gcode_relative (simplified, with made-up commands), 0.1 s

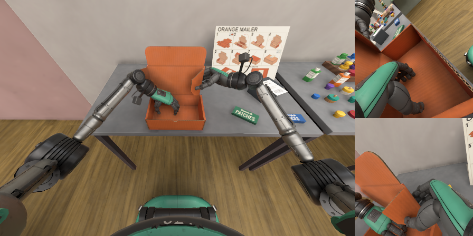R 600 -84 935, -7 89 -45, 99 10 5, 35, tips 13 14 124, 21 64 125, 4 64 125, -13 65 122, -27 67 109. L 539 54 797, 1 -1 -100, 1 100 -1, 66, tips 12 -7 124, 21 -88 125, 4 -88 126, -13 -88 122, -27 -91 109. Base. Head 0 43. Camera 149 -1 1255, 61 0 -79, 0 -100 0

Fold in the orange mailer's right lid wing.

T1 G91 G1 X0.4 Y1.4 Z0.3 A0.5 B0.2 C-0.5 S29.5
T1 M100 (index) 0.0 -1.6 0.0
T1 M100 (middle) 0.0 -1.6 0.0
T1 M100 (ring) 0.0 -1.6 0.0
T1 M100 (little) 0.0 -1.6 0.0
T2 G91 G1 X0.0 Y0.0 Z0.0 A0.0 B0.0 C0.0 S65.0
